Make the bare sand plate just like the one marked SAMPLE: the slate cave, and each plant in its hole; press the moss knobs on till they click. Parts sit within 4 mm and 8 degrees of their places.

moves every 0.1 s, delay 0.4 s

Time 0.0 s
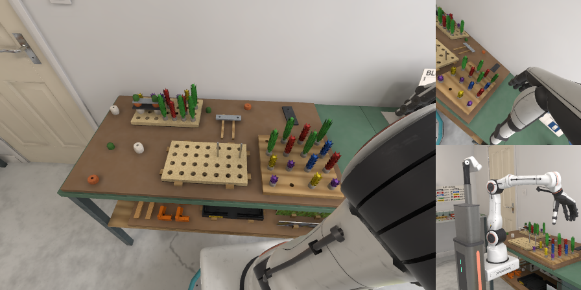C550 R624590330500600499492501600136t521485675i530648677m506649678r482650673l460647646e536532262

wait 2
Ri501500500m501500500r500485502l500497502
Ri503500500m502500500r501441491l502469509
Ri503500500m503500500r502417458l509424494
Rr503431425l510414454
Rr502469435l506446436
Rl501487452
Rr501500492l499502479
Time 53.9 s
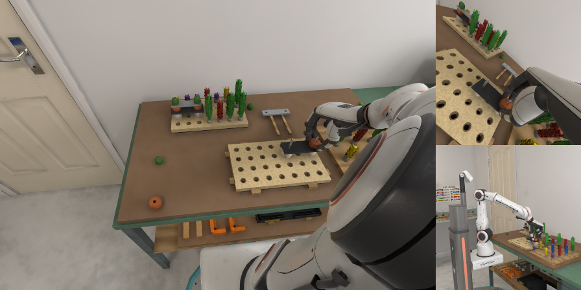C550 R584633362500600504474496596029t521540677i534590678m509591679r485561579l469559572e532532259

R499489500r500499505l500498504
R496481501t500499500i500502500m500501500r500497510l501497508
R489475505t500497499i500504500m500503499l500500505
R479474509500501500500r500500505l501500503
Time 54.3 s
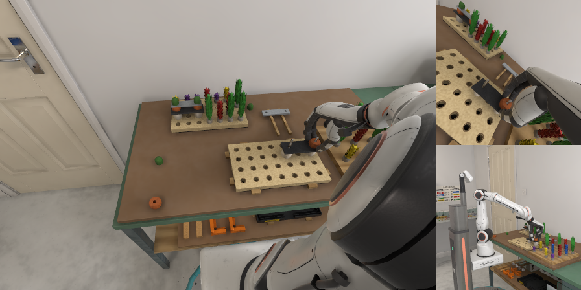C550 R584633362500600504474496596036t521537677i534594678m509595679r485561580l469559572e532532259

R466476514r500500503l501500502
R456481517500501500500t500499500r500500503l501500502
R451486517l500500502
R450489515501501501500r500499502l500500502
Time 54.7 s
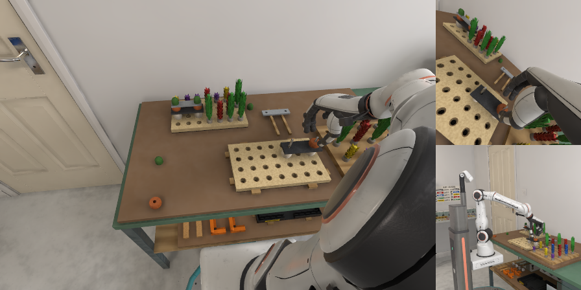C550 R579623364500600504475496597046t521533676i534600678m509600678r485558590l469557580e528533255

R448491514501502501500
R446493511501502501500l501500502
R447496508501502501500l501499501
R446497505l501499501
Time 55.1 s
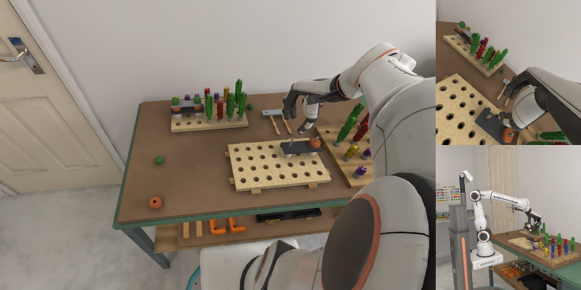C550 R559616372501600504476497597048t521532676i534601678m509601678r486558593l469557582e527534248

R445498501500501501500l501499501
R445499497500502501500
R446500494
R447499490501501502500
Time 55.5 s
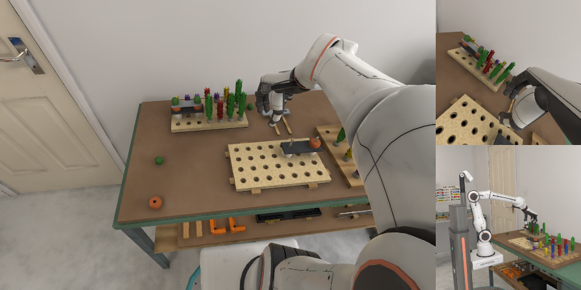C550 R536614376501600504479496598048t521532676i534601678m509601678r486557593l470556584e531534242

R449500485500502502500
R450500480500502502500
R451500476500502501500
R453500473500502501500
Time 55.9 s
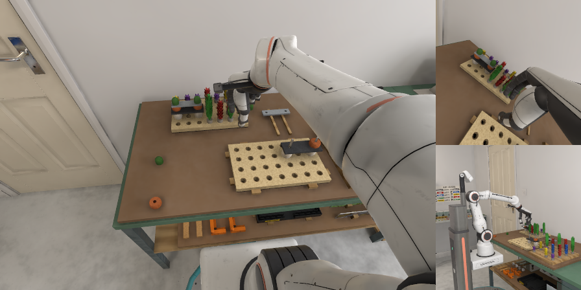C550 R512614374501600504482496598048t521532676i534601678m509601678r486557594l470555584e538535239

R456501469499502502500
R459502466
R460504463499501501500
R463505461499502501500
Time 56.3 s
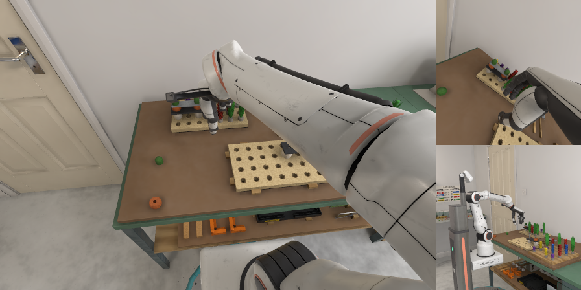C550 R490614365502600505485495599048t521532676i534601678m509601678r486557594l470555584e546536239

R465508458
R467511457498501501500
R470514457498501501500
R473518457497501501500
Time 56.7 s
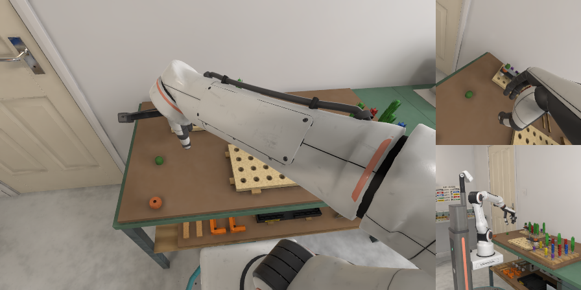C550 R472615350501600506488494599048t521532676i534601678m509601678r486557594l470555584e554536243

R476524457497501500500
R480529463498501500500
R486534472
R492535481
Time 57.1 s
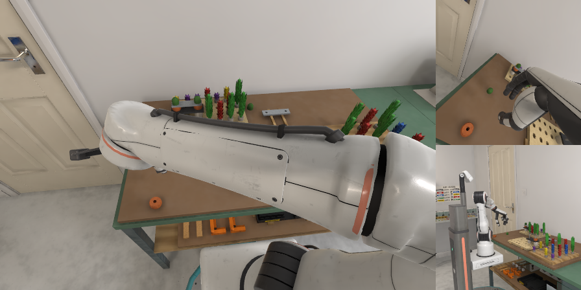C550 R458620331500600506490494599048t521532676i534601678m509601678r486557594l470555584e557536251

R497529491
R500522497
R502514500
R502507500499501501500
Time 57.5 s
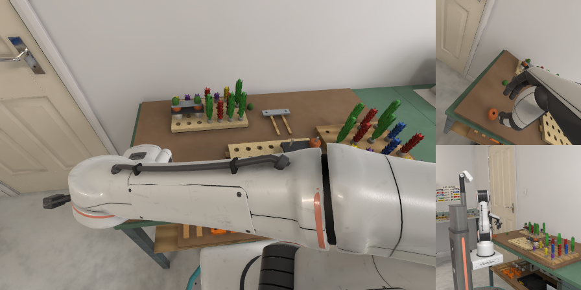C550 R451634319500600506491494599048t521532676i534601678m509601678r486557594l470555584e551534257

R501503500
hold
hold
hold
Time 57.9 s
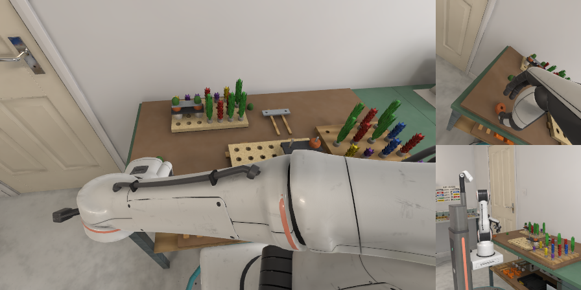C550 R451641318500600505491495600048t521532676i534601678m509601678r486557594l470555584e548533258

R502502500
R503507499
R504512499500499500500t500504500i499495500m500496500
R503516499t500505500i499494500
R501516500i500494500m500496500
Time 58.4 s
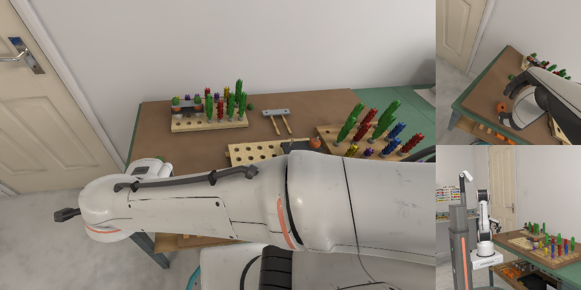C550 R451642318500600504492496600048t521532676i534601678m509601678r486557594l470555584e548533258

R501512500t500504500i500494500m500496500
R501507500t500504500i500495500m500496500
R501503500t500504500i500494500m500496500
Rt500504500i500494500m500496500
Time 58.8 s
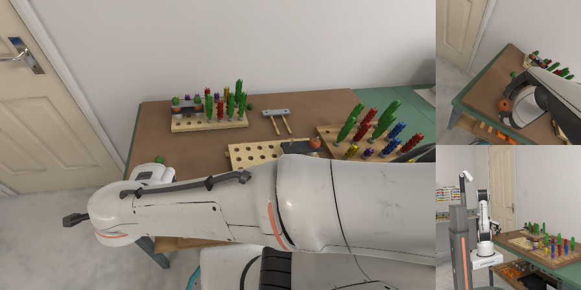C550 R451648317500600504491496599039t521536676i533596678m509597678r486557594l470555584e545533259

Rt501505500i500494500m500496500
Rt501500500i500500499m500496500
Rm500496500
Rm500495500
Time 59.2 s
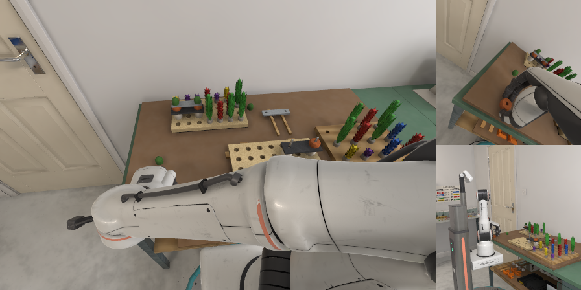C550 R451649317499600504491496599031t521538677i534589678m509592678r486557594l470555584e545533259

Rt501504500i500498500m500499500
Rt501511498i499494499m500497498r500501498l500501498
Rt502518496i499491498m500494497r500500496l501500496
Rt502521494i498491497m500493496r500500496l501501496
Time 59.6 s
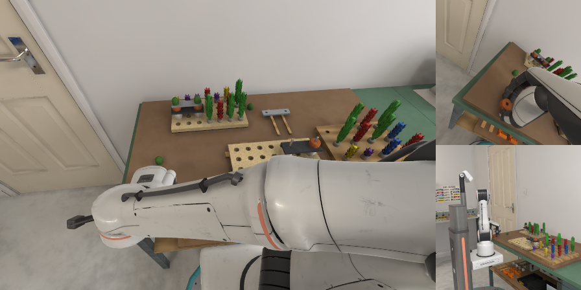C550 R451649317499600504491496599029t521538677i534589678m509588678r486557594l470555584e545533259

R501499501i498491497m500493497r500500496l501501496
R501490502t502521495r500500496l501501496
R502478505t502519495i499490497m499492497r500501496
R505468512t502517496m499493498r500501496l500501497
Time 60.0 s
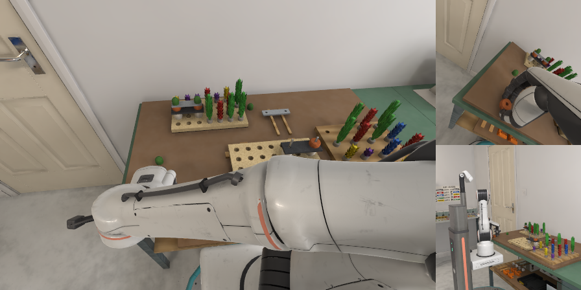C550 R451650317499600504491496599026t521539677i534587678m509587677r486557590l470556581e545533259

R509465522500499500500t501514497i499492498m500494498r500501496l500501497
R514467533500498500500t501516496i498491498r500501496l500501497
R518471541500497500500t502518495i498490497m500493497r500501496l500501497
R522477546501497500500t502519495
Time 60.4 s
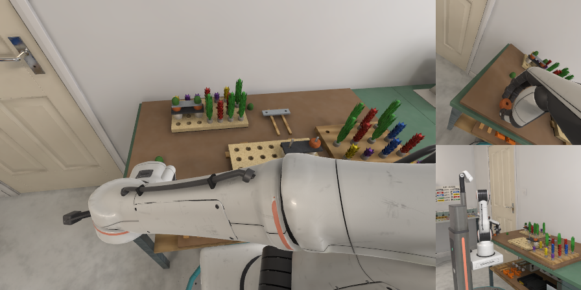C550 R452642320499600504491496599026t521541676i534588678m508587677r486557585l470557577e549534257

R525483547502497500500r499502498
R529487547501497500500l500501499
R532490545501496500500
R536492545502496500500r500502499
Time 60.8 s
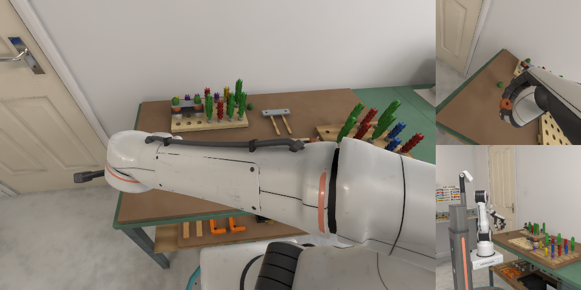C550 R459629336499600503486497599026t521540676i534588678m509587677r486558581l469559573e553535250

R539494541502496500500
R543494537502496500500
R546493532502497500500
R550493527501497499500
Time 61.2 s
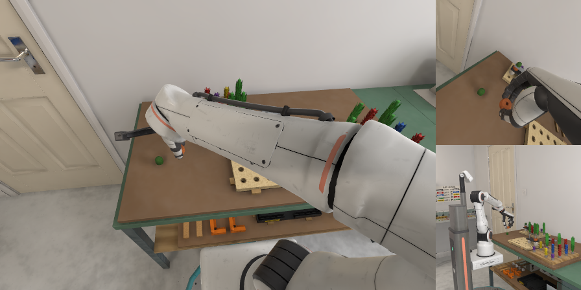C550 R473625355499600503480497598026t521540676i534588678m509587677r486560580l469560572e548535245

R553493521501496499500
R555494515501495500500
R556494509501496500500
R556494503501496499500
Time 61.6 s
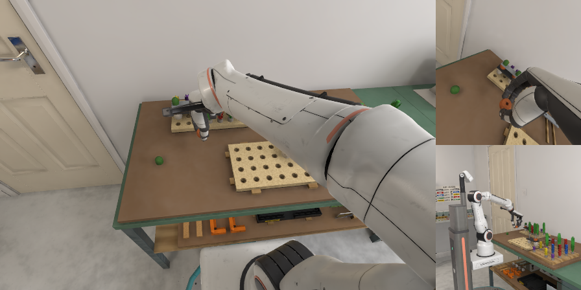C550 R492622369499600503474496597026t521540676i534588678m509587677r486561579l469560572e541535243

R556494498501496498500
R556494493501496498500
R554495488500496499500
R555496484499496499500
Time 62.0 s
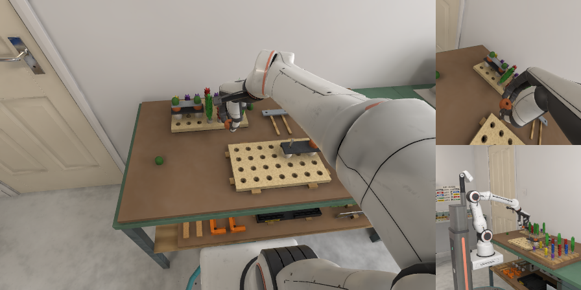C550 R516619373497600504468495595026t521540676i534588678m509587677r486561579l469560572e534535241

R553497482499496498500
R551498480499496498500
R545501480498497499500
R535503483498498499500
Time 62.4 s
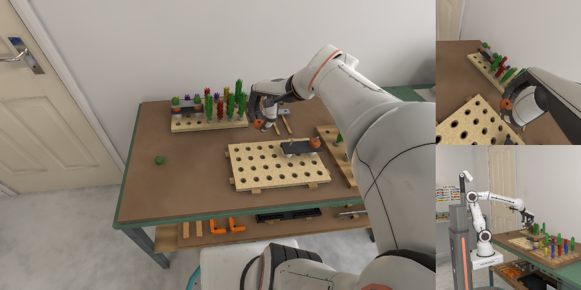C550 R540617369497600505462494592026t521540676i534588678m509587677r486561579l469560572e527535241

R524506487
R511510493
R502511498498499499500
R499507500t502517495
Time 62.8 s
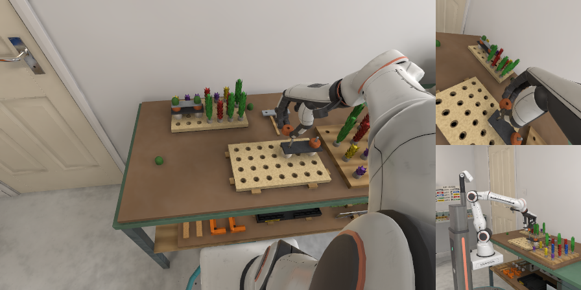C550 R559617360497600506458493591026t521540676i534588678m509587677r486561579l469560572e523534245

R499504499t501513497i499492498m500495498
R500502499
R500501500
hold
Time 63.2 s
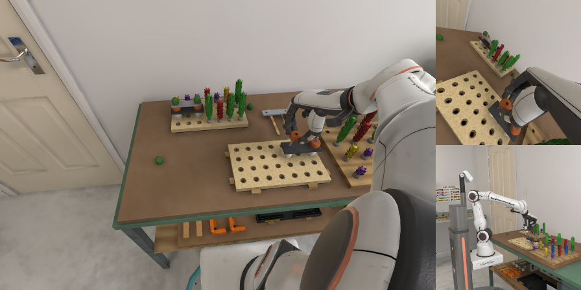C550 R562620359498600505457495590026t521540676i534588678m509587677r486561579l469560572e524534247

hold
hold
R500500501499500501500
R500501503
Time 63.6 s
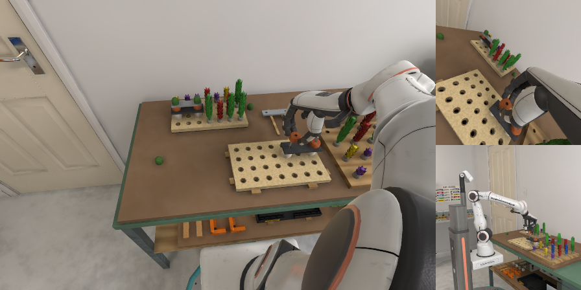C550 R562621358498600504457495590026t521540677i534588678m509587677r486561579l469560572e524534247

R500501504499500501500
R500501503499500501500
R500503503
R501506504
R501506502
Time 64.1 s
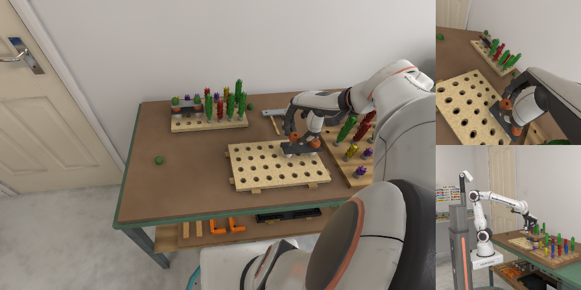C550 R562621359497600503457496590026t521540677i534588678m509587677r486561579l469560572e525534249

R500504500
hold
R500500499
hold
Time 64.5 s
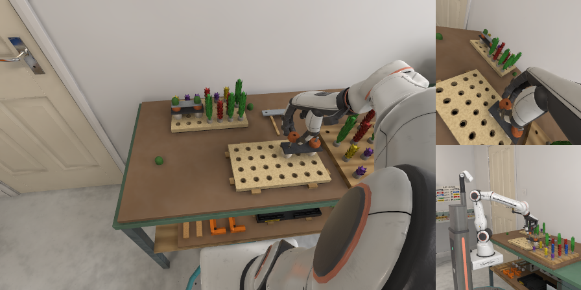C550 R562624361496600502457497590026t521540677i534587678m509587677r486561579l469560572e526533251

hold
R500500500
R500505500
R500511500
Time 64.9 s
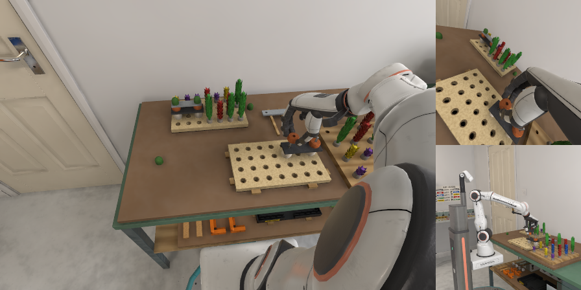C550 R562624360496600502457496590026t521540677i534587678m509587677r486561579l469560572e526533251

R500516500
R500518500
R500514500
R500510499
R500505499t502514497i498493498
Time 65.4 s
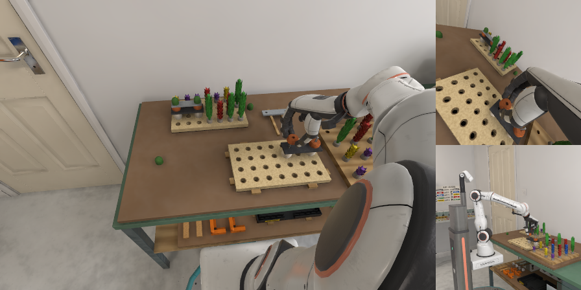C550 R562628361496600502457496590026t521540677i534587678m509587677r486561579l469560572e527533252

hold
Rt502515496
hold
Rt501513497i499494498
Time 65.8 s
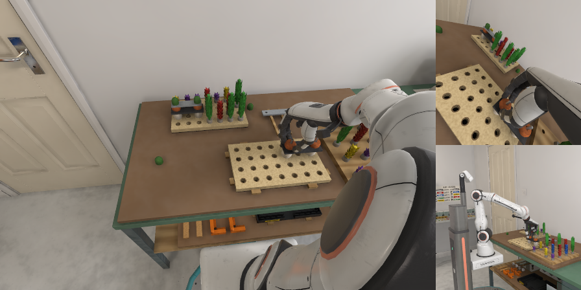C550 R562633360496600502457496590026t521540677i534587678m509587677r486561579l469560572e528533253

R500500500t500505499i500497499m500498499
R500499500t500499500i500501500m500501500
Rt500499500m500501500
Rt500498500i500502500m500502500
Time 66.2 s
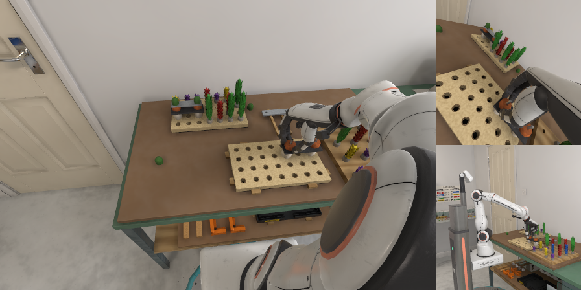C550 R562633360496600502457496590026t521540676i534588678m509587677r486561579l469560572e528533253

Rt500498500i500502500m500502500
Rt500496500i500505500m500505500r500500501l500500501
R500493500t500494500i500509500m500509500r500499502l500499502
R500485501t501501500i500503500m500503500r500497509l501497507
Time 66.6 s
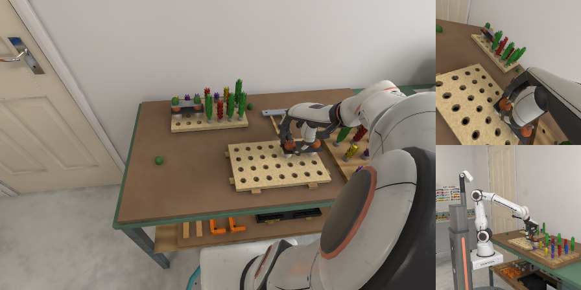C550 R562633360496600502457496590030t521538677i534590678m509589678r486561579l469560572e528533253

R501475505500501500500t501502500i500502500m500502500r500498506l501497509
R501469512500502500500r500496506l501499505
R501470525500504500500m500501500r500499507l500500504
R501478537500506500500
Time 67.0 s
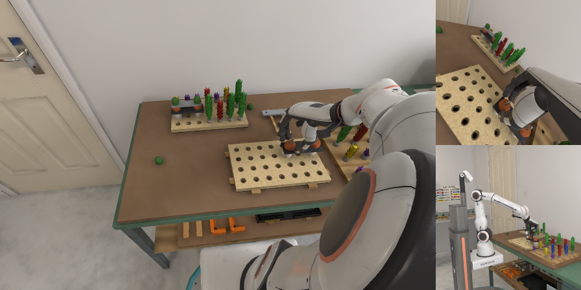C550 R562630361497600502457496590042t521534677i534597678m509596678r486559583l469558575e527533252

R502487546501508500500
R502493551502509500500l501499502
R502499553502509500500r500500501
R502503553503509499500
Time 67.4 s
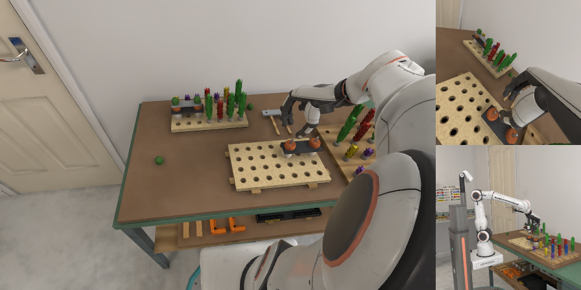C550 R563618371497600502463497593039t521536677i534597678m509596678r486557592l469557582e530533255

R502508553503509499500
R502512552503509499500
R502519547503509499500l500500501
R502525542503508499500
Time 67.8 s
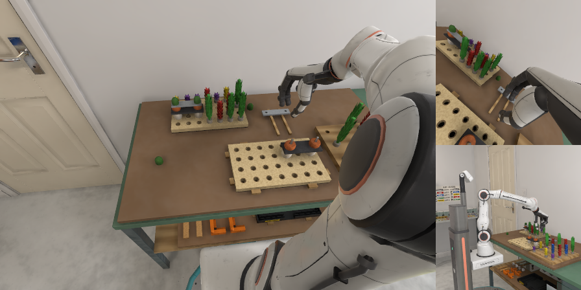C550 R564617394497600503475496597039t521536677i534597678m509596678r486557594l470556584e537533269

R501532532503506499500
R501537521503504499500
R500534511
R500527504
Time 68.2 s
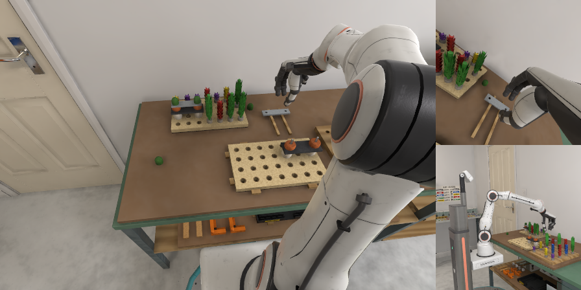C550 R565625415499600504488495599039t521536677i534597678m509596678r486557594l469556585e542536286

R500517499
R501509498
R501504499
R500503499
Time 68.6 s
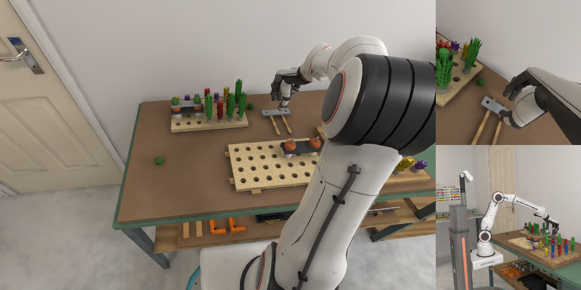C550 R566639421500600506491494599039t521536677i534597678m509596678r486557594l469556585e544539294

hold
hold
hold
R500502499
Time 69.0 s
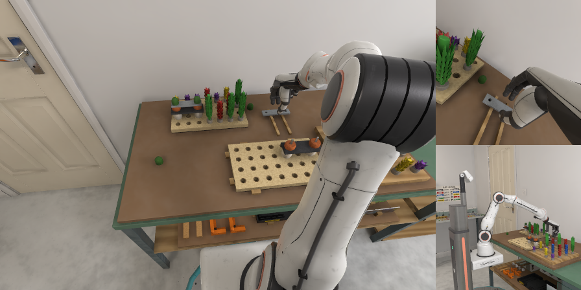C550 R566642421500600507491493599039t521536677i534597678m509596678r486557594l469556585e545539294

R500510498
R499516498501501500500t500504500i500495500m500496500
R499516499t500505500i500494500
R500511499t500505500i500494500m500496500
R501505499t500504500i499494500m500496500
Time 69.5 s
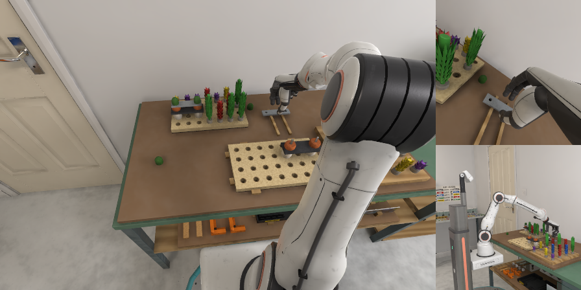C550 R566643421500600507491493599039t521536677i534597678m509596678r486557594l469556585e545540295

Rt500499500i500494500m500496501
Ri500499500
R500502498i500500499m500495500
Rm500494500
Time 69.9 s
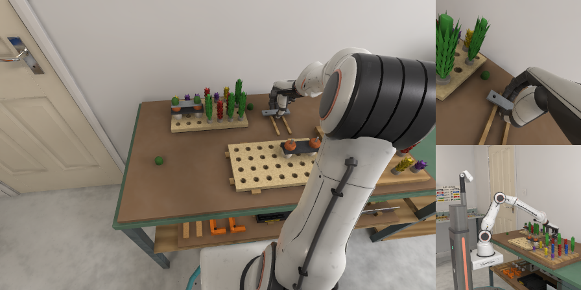C550 R565649421500600508492492599029t522541677i534591678m509592677r486557594l469556585e545540297

Rm499498500
Rt500507498i499496499m499497498r500500499l501500499
Rt501515497i499492499m499494497r500500496l501500496
R501498498t501520495i499489498m499491496
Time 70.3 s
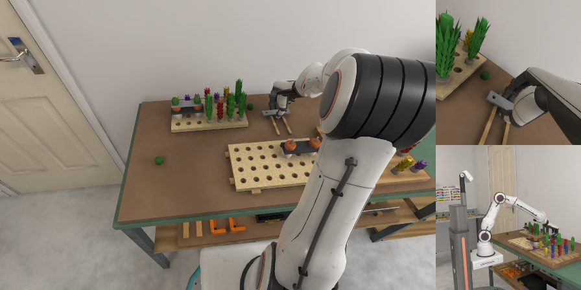C550 R565649421500600508492492599029t521539677i534589678m510589678r486557594l469556585e545540297

R501489498i499490497r500500496l501501496
R501478495t502519495i498489497m499490496r500500496l501501496
R501466490t502519495i498490497r500500496
R502459482t502517496m500491497r500501496l500501497
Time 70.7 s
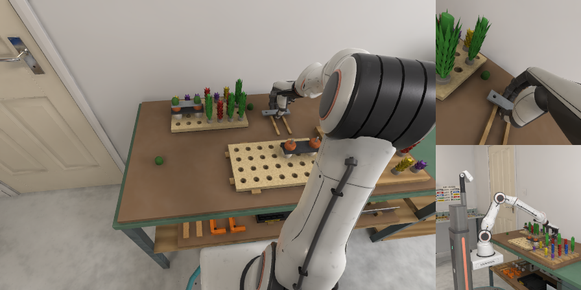C550 R565649421500600508492492599026t521542676i534588678m509589678r486557592l470556582e545540296

R504460470t502519495r500501496l500501497
R505466460r499501496l500501497
R505474454r499501496l500501497
R506480450m499491496l500501497
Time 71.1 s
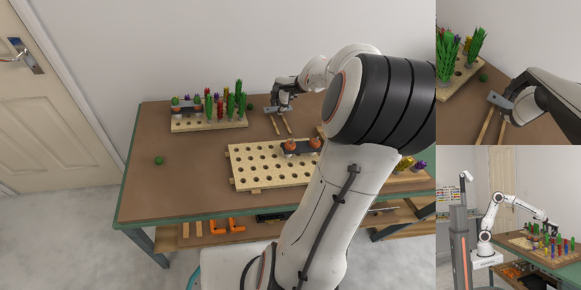C550 R566639418500600508492492599025t521542676i533587678m509588678r486557587l470557578e543537288

R506485447r500502498
R506489447
R506491446
R506491447r499502499
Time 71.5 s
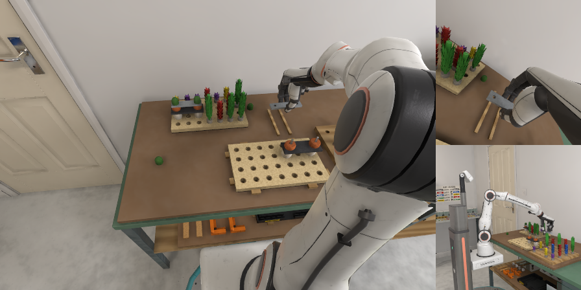C550 R568625401500600509492491599025t521542677i533587678m509588678r486558582l469559574e537533269

R506493449
R506496455
R504501465
R502505478
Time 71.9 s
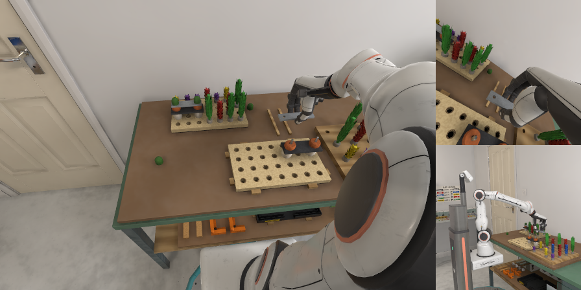C550 R570620378500600510492490599025t521541677i533587678m509588678r486560580l469559572e528533251

R502508489
R501509497
R500507500
R500504500
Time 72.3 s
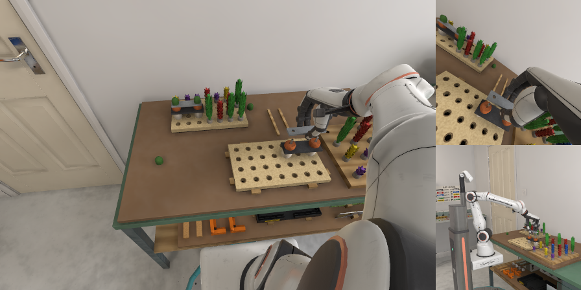C550 R572619361500600510492490599025t521541677i533587678m509588678r485561580l469559572e519536242

R500502500
hold
hold
hold
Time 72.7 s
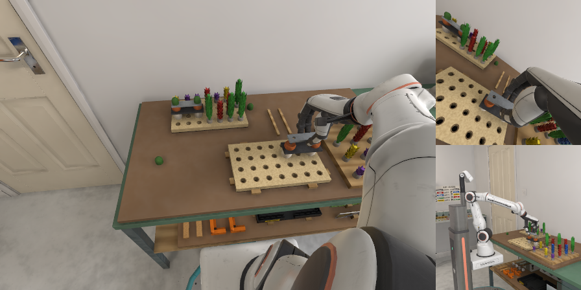C550 R572623359500600508492492599025t521541677i533587678m509588678r485561580l469559572e519536242

R501500502500499501500
R502501504499499503500
R503502504
R502502503500500502500
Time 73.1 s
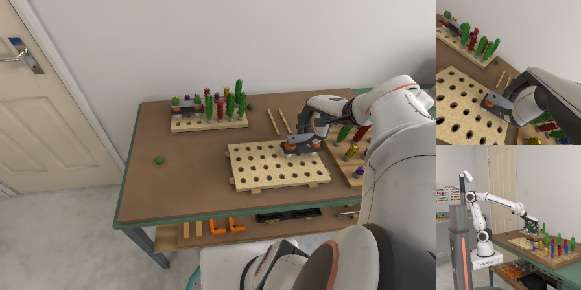C550 R572623359500600508492492599025t521541677i533587678m509588678r485561580l469559572e520536243

R502504503
R502506504
R501506503
R500504500
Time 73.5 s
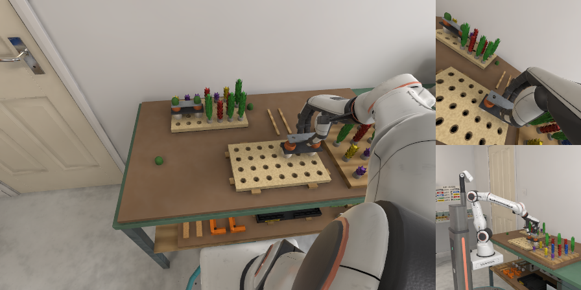C550 R572624361496600507491493599025t521541677i533587678m509588678r485561580l469559572e522534246

hold
hold
hold
R500500500
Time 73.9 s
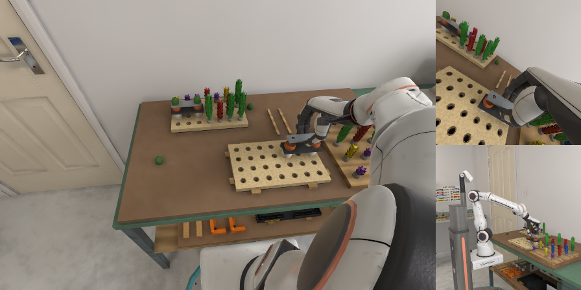C550 R573627362496600507491493599025t521541677i533587678m509588678r485561580l469559572e523534248

R500504500
R500509500
R500511500
R500509500
hold
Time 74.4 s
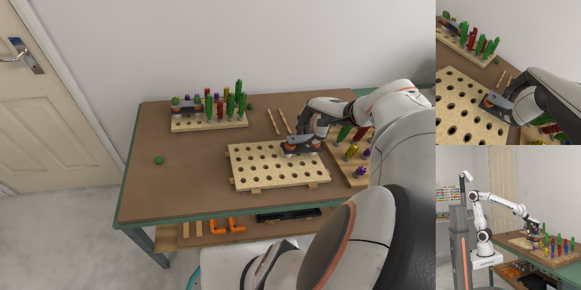C550 R573627362496600507491493599025t521541677i533587678m509588678r485561580l469559572e523534248

R500501499
hold
R500501500
Rt502516495i499492497m500492497
